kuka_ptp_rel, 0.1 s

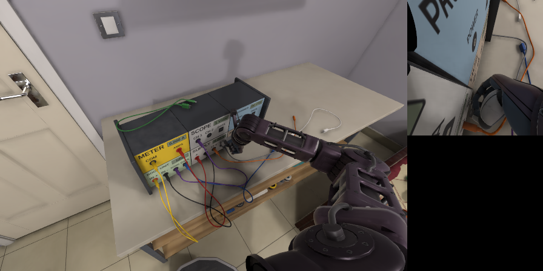R joints 35 63 -46 110 53 -74 145, 491 -262 846, 43 59 -69, 3 -77 -64, 0, tips 13 35 88, 17 42 89, 5 38 52, -8 36 46, -18 35 43. Torso joints 642. Base. Head -22 47. Camera 124 -33 1363, 64 -25 -73, -37 -93 0

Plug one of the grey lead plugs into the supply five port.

PTP_REL {A1 0.26, A2 -0.31, A3 -0.03, A4 -0.36, A5 0.01, A6 -0.17, A7 -0.19}
SET_thumb({thumb_x -1.7, thumb_y 0.2, thumb_z 1.3})
SET_index({index_x 0.7, index_y -1.1, index_z 1.7})
SET_ring({ring_x 0.2, ring_y 0.3, ring_z 0.9})
